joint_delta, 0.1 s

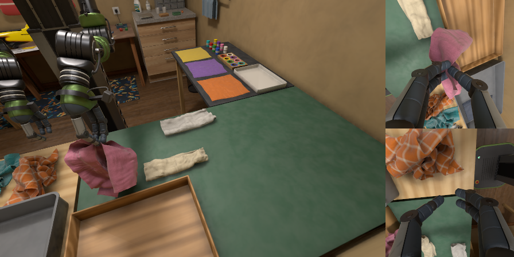R joints -27 -3 105 -19 -67 -150, 475 -55 151, 0 1 -100, -100 1 0, 21, tips 0 -20 145, 12 19 147, -12 19 147. L joints -1 18 92 16 -56 154, 696 186 254, 29 0 -96, 89 -38 26, 0, tips 0 5 146, 12 -6 148, -12 -6 148. Torso joints 752. Base. Camera 1090 342 600, -68 21 -70, 33 94 -4

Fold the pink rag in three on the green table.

R502501499500500498499t500500500i500500500m500500500 L501457522502505497500t500470481i500524487m500524487 B500500500
